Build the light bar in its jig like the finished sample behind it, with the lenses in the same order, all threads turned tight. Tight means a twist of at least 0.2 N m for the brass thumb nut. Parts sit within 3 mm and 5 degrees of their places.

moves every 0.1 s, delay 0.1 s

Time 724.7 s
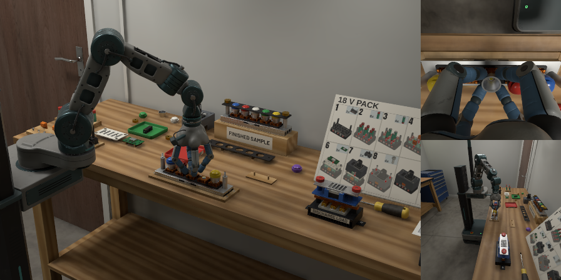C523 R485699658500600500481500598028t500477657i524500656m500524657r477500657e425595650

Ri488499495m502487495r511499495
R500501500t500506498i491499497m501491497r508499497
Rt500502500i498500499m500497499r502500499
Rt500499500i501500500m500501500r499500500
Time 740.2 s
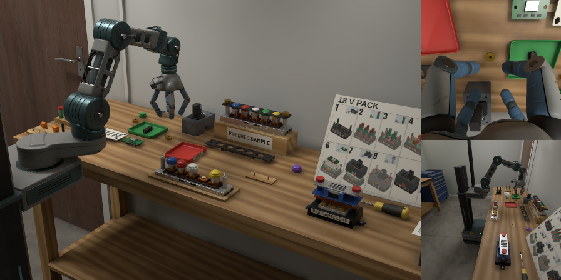C523 R459686759500600499482501598060t500461657i539500657m500540657r460500657e419597702

R487500552
R487501552
R486502552e498521538
R486503552
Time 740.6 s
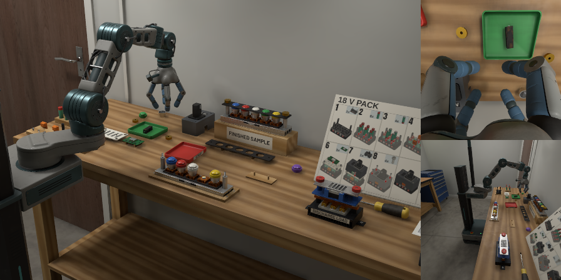C523 R454686781500600499482501598060t500461657i539500657m500540657r460500657e419604719

R487504551
R487508551
R488513549
R490517540
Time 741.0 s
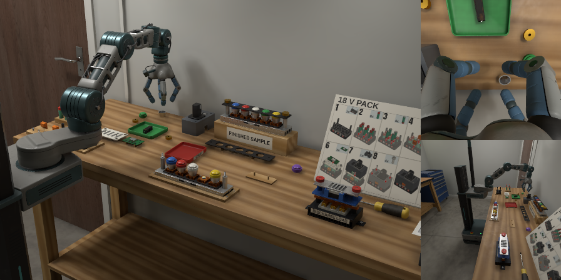C523 R448689803500600499482501598060t500461657i539500657m500540657r460500657e417615737

R493520530
R496518518
R499515509
R500508503
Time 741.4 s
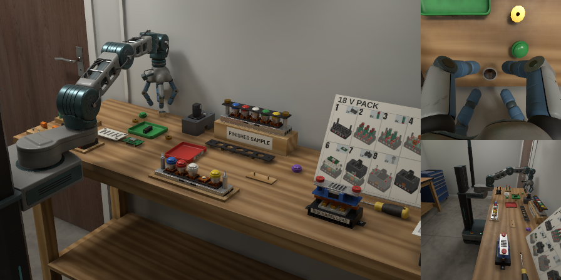C523 R445697815500600499482501598060t500461657i539500657m500540657r460500657e414629750

hold
hold
hold
R503503501
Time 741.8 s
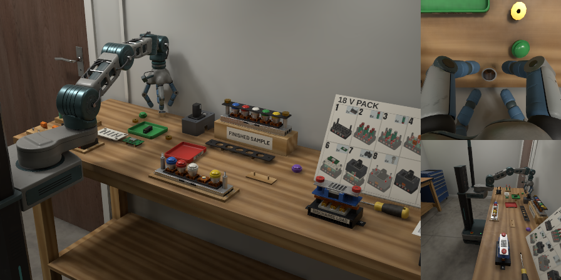C523 R445698815500600500482500598060t500461657i539500657m500540657r460500657e414629750

R505507501t500504500i496500500m500496500r504500500
R504513501500499500500
R502517501i496500500
R501518500t500503500i496500500m500496500r504500500
